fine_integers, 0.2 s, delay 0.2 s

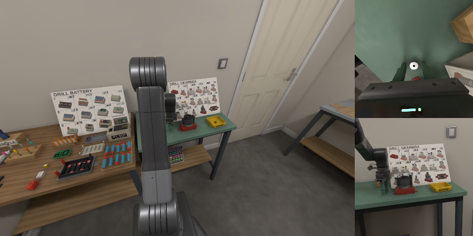R 552 -144 866, 0 0 -100, 92 -38 0, 40. Base. Camera -84 -23 1427, 78 -21 -59, -26 -97 0
55230,-14378,86620,-26088,-17470,27,4021,0,0,0

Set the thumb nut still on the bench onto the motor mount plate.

55224,-14377,86631,-26093,-17473,19,21,1,1,0
